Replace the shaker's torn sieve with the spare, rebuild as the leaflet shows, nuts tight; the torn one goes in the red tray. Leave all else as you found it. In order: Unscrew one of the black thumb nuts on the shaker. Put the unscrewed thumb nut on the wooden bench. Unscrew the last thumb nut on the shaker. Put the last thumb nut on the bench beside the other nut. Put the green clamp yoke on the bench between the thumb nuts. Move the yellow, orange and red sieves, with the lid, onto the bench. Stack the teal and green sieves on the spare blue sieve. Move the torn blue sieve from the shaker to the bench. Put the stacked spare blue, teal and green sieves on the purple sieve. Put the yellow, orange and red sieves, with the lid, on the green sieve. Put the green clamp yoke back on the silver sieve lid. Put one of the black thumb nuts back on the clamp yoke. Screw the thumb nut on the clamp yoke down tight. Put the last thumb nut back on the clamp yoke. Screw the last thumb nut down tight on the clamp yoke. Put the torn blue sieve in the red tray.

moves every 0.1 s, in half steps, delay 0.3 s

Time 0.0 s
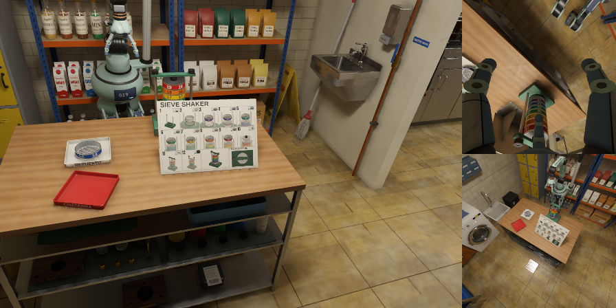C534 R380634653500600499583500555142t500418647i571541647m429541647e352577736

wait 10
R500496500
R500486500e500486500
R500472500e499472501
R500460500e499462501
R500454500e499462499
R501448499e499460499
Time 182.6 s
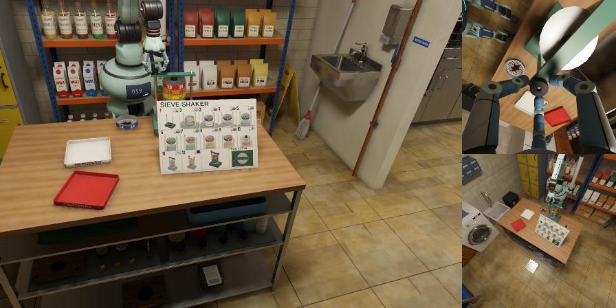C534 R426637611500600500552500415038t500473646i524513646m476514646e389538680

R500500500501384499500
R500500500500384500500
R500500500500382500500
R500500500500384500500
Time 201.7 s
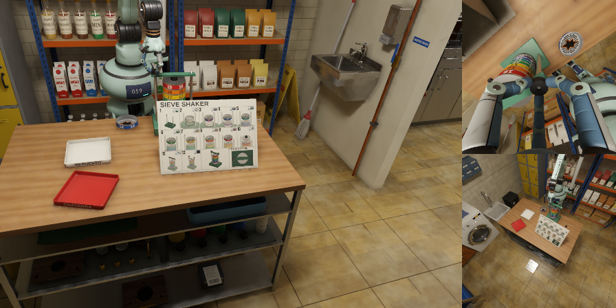C534 R426638611500600500435500576027t500478646i519511647m482511647e389538680

R500500500500404500500
R500500500500390500500i501501500m498501500
R500500500501386499500i501501500
R500500500501384499500t500499500
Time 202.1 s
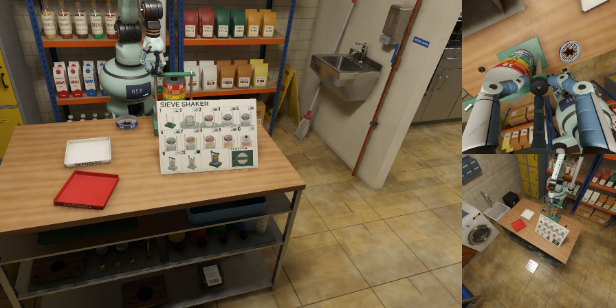C534 R426638611500600500414500551036t500474647i523512647m478513647e389538680

R500500500500384500500
R500500500500386500500
R500500500501382499500
R500500500501382499500
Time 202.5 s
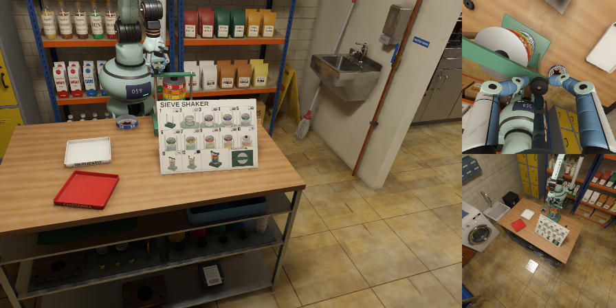C534 R426638611500600500406500467038t500473647i524513647m476514647e389538680

R500500500501384499500
R500500500500386500500
R500500500500386500500
R500500500501384499500
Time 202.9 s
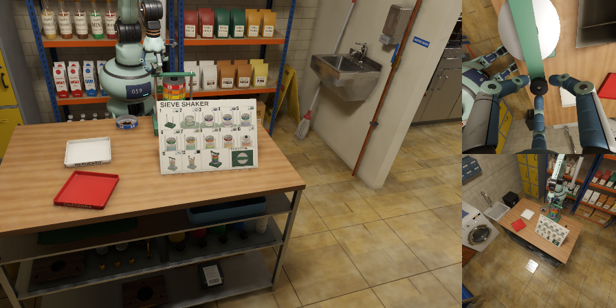C534 R426638611500600500467500406039t500472647i524513647m476514647e389538680

R500500500501384499500
R500500500500386500500
R500500500500386500500
R500500500500384500500
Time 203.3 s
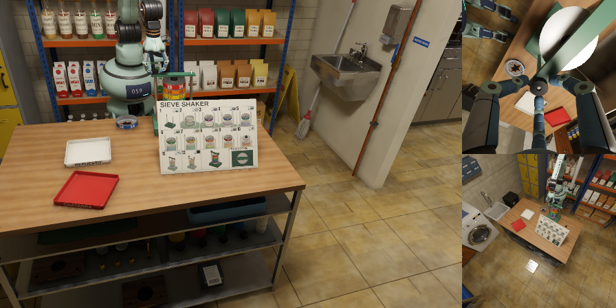C534 R426638611500600500552500415039t500472647i524513647m476514647e389538680

R500500500501382499500
R500500500501386499500
R500500500500384500500
R500500500500384500500
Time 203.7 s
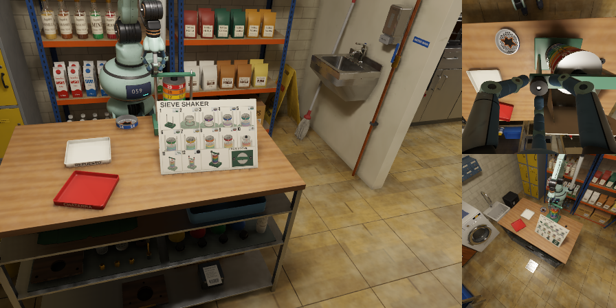C534 R426638611500600500599500486039t500472647i524513647m476514647e389538680

R500500500500386500500
R500500500501384499500
R500500500501382499500
R500500500499384499500
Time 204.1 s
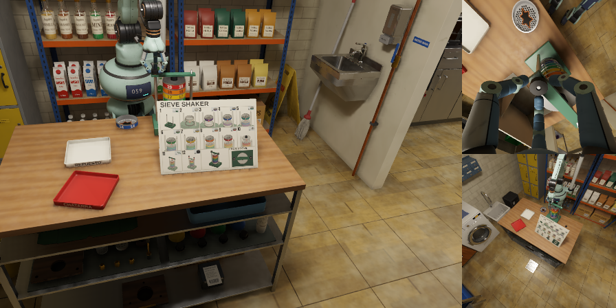C534 R426638611500600500574500567039t500472647i524513647m476514647e389539680

R500500500499394499500
R500500500500434500500
R500500500500476500500
hold
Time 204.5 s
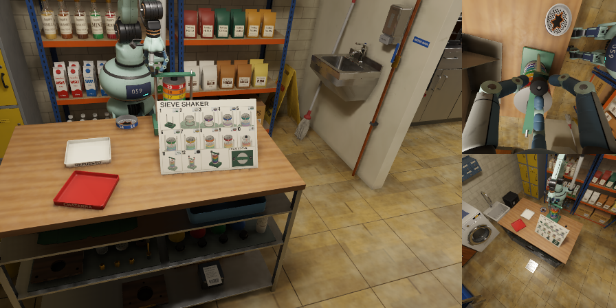C534 R426638611500600500495500600039t500472647i524513647m476514647e389538680

hold
R500500500500504500500t500505500i495498500m505497500
R500500500500506500500
R500500500500508500500t500505500i495497500m505497500
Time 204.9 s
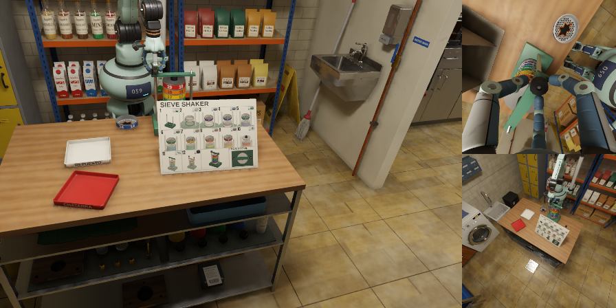C534 R426638611500600500475500597039t500472647i524513647m476514647e389538680

R500500500500518500500t500505500i495497500m505497500
R500500500500554500500t500503500i499499500m505497500
R500500500500592500500t500504498i494497497m506496497
R500500500500608500500t500511494i484492491m515491491
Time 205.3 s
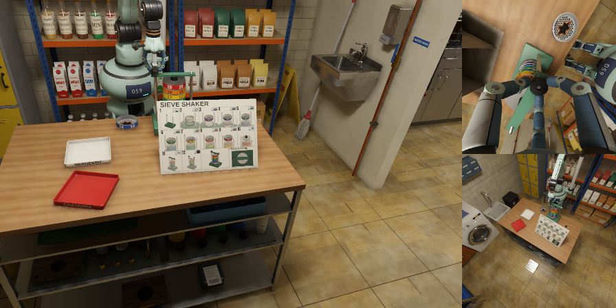C534 R426638611500600500481500598029t500477647i520511647m481511647e389538680

R500500500500612500500t500518491i476487486m522486485
R500500500501612501500t500519490i475487485m523486484
R499498501501612501500t500519491m523486485
R499498501499610501500i476488486
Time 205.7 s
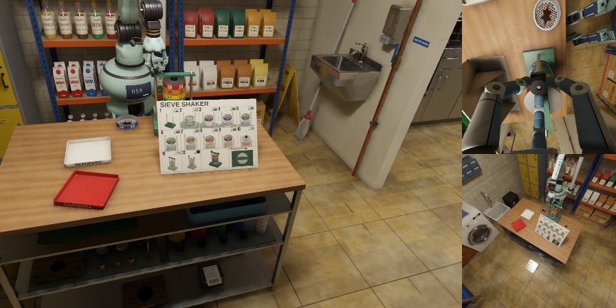C534 R426638611500600500547500588026t500479646i519510646m483510647e389538680

R499498501499610501500
R499498501500612500500
R499498501500610500500
R499498501500612500500
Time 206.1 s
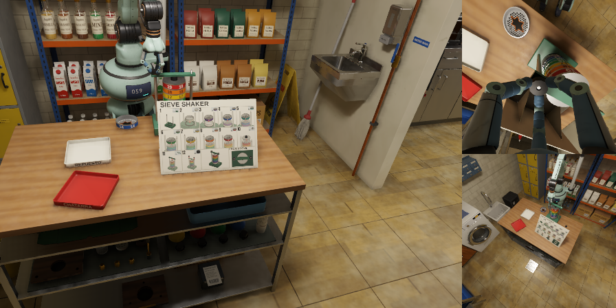C534 R426638611500600500598500522025t500479646i518510646m483510646e389538680

R500498500500608500500
R501498501500584500500
R501498501500558500500
R501498501500548500500
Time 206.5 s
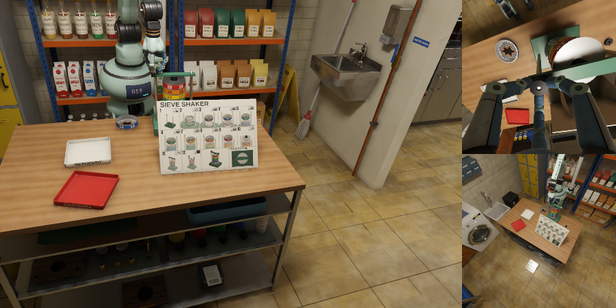C534 R426638611500600500581500441025t500479646i518510646m483510646e389538680

R501498501500548500500
R501498501500548500500
R501498501500546500500
R501498501500546500500
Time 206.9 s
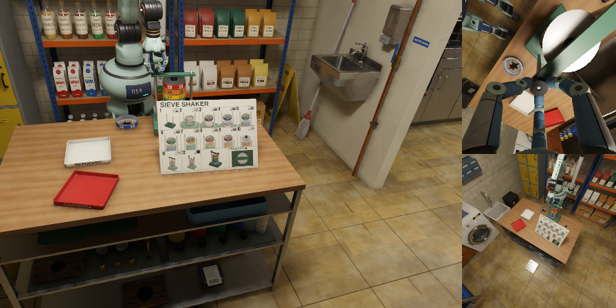C534 R426638611500600500546500411025t500479646i518510646m483510646e389538680

R501498501500548500500
R501498501500546500500
R501498501500544500500t500518491m522484485
R501498501500534500500
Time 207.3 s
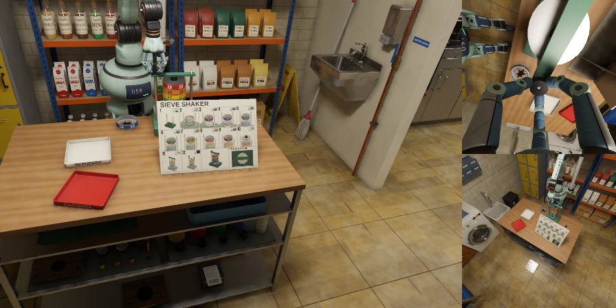C534 R426638611500600500512500401025t500479646i518510646m483511646e389538680

R500500500500496500500
hold
hold
hold
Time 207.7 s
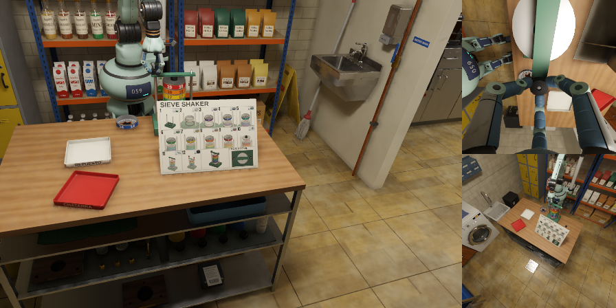C534 R426638611500600500486500401025t500479646i519509646m484511646e389538680

hold
R501500501500510500500
R501500501500522500500t500527485i466483476m531479475
R501500501500532500500t500532480i461480468m537476467
R501500501500542500500t500532479i460480466m537475466
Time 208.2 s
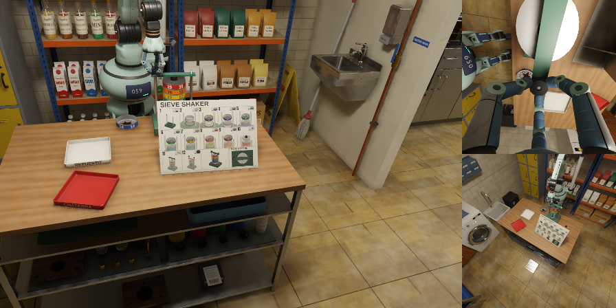C534 R426638611500600500491500400025t500479646i518510646m483510646e389538680

R501498501500546500500m536474466
R503498500501544501500i459481466
R503498500501534501500
R503498500500524500500i457483466m534472467
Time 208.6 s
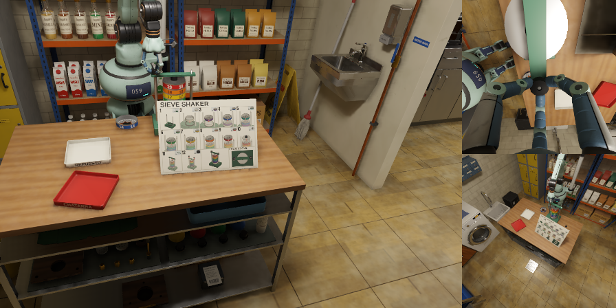C534 R426638611500600500466500406024t500480645i519508646m485512646e389538680

R503498500500518500500
R501498499500518500500i457484466m533470467
R503498497500518500500
R504498498500518500500
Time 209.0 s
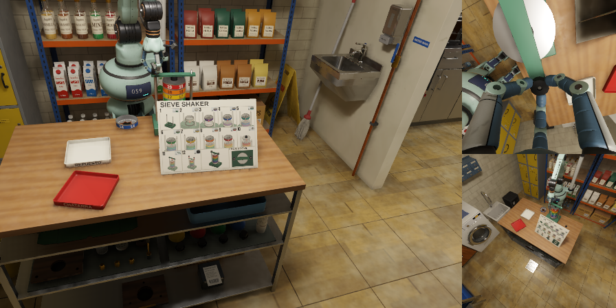C534 R426638611500600500446500416024t500480645i520508646m486513646e389538680

R500500500500496500500t501531480i456485466m532470467
hold
hold
hold
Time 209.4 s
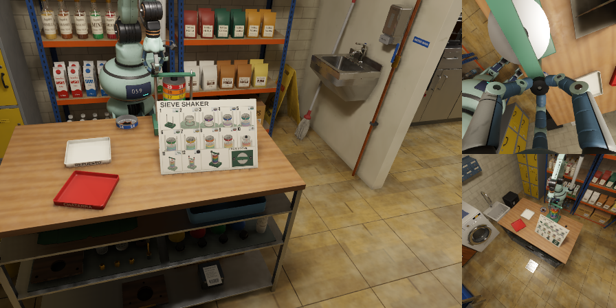C534 R426638611500600500439500421024t500480645i520508646m486513646e389539680

Rt501531480i456485466m533470467
Rt501523487i465488478m526476478
Rt500507497i489496496m508492496
Rt500499500i501500500m499500500
Rt500497500i502502500m497501500
Rt500495500i503503500m494503500
Rt500490500i506506500m489504500
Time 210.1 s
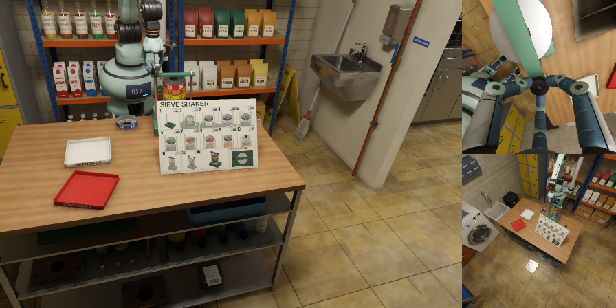C534 R426638611500600500442500418026t500479646i521508646m485512646e389538680

Rt500492501i506506500m490503500
Rt500496501i503504500m494501500
hold
Rm500499500
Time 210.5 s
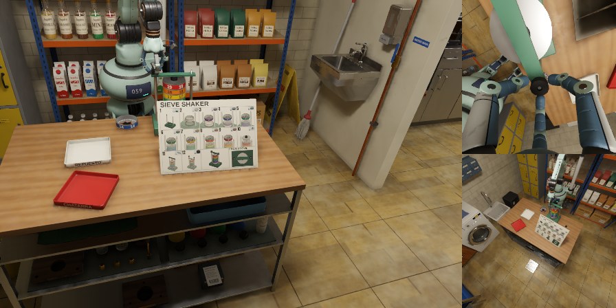C534 R426638611500600500442500419041t500471646i525513647m477516646e389538680

R500494500
R500478500
R503460500
R507456501500496500500
R516458503500490500500
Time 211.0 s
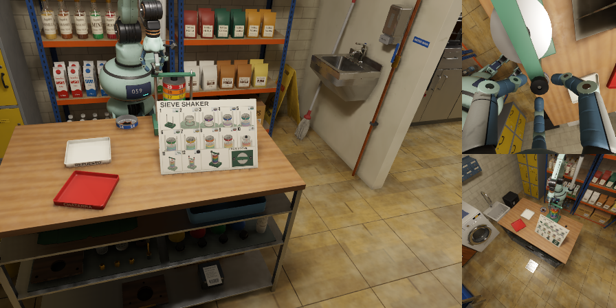C534 R426637611500600500441500419046t500469647i527515647m473516646e389538680

R534466507500482500500
R557474511500474500500
R577484516500466500500
R592494518501456499500
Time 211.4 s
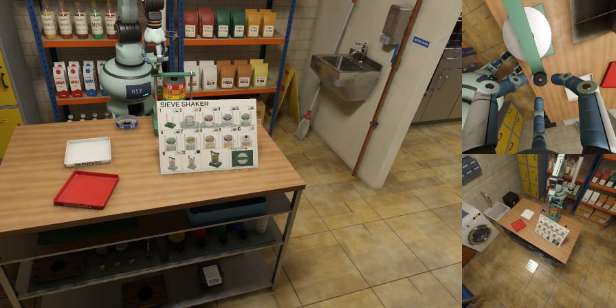C534 R428628612500600500446500416046t500469647i527516647m473516646e388537683

R599504519501448499500
R599510519500444500500
R597516517500440500500
R594526517501436499500
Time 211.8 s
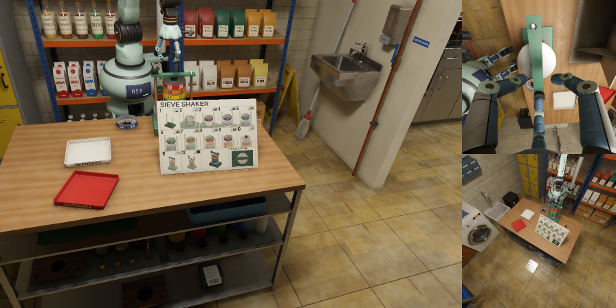C534 R446625615500600500473500404046t500469647i527516647m473516646e393539681

R591538515501432499500
R583550512500432497500
R576564511500430497500
R567574509501428499500
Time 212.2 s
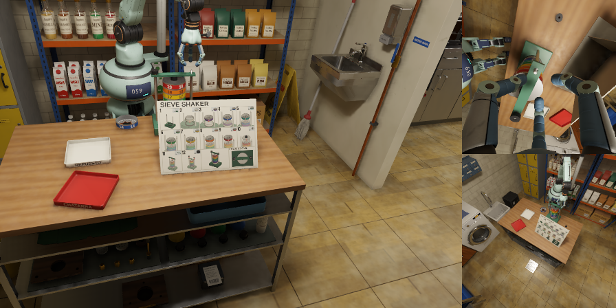C534 R468629619499600500520500402046t500469647i527516647m473516646e405544676

R560580508501428499500
R553584507500430497500
R546586506500432497500
R544590505501434499500
